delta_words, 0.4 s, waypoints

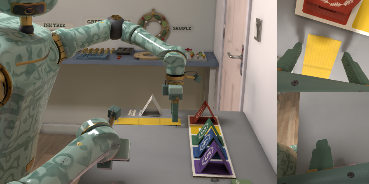R -70 439 888, 6 57 82, 100 1 -8, 0. L 132 477 1302, 1 100 0, -4 0 -100, 79. Base. Camera 1200, 0 29 96, 100 0 0

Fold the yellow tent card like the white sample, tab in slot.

R right 0 open 1 L left 2 down 23 tipaway 1 B500500500
